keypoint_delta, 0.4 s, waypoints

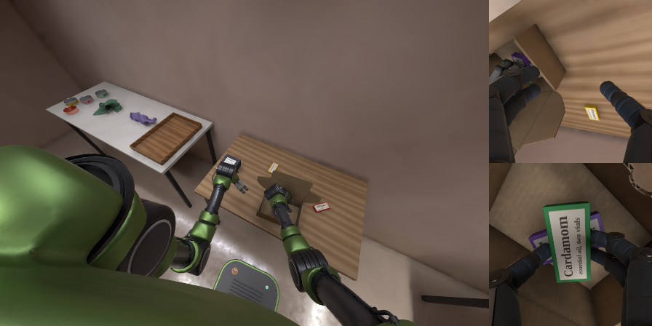R 215 942 371, 3 100 -5, -92 1 -38, 40, tips 0 -29 145, 12 29 147, -12 28 147. L -21 834 457, 44 90 -5, -51 29 81, 69, tips 0 44 145, 12 -43 146, -12 -43 146. Base. Camera 1007, 0 80 60, 100 0 0

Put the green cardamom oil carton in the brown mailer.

R501505499508499504491500497t500494500i500505500m500505500 L500500500498501504502499497t500500500i500500500m500500500 B500500500
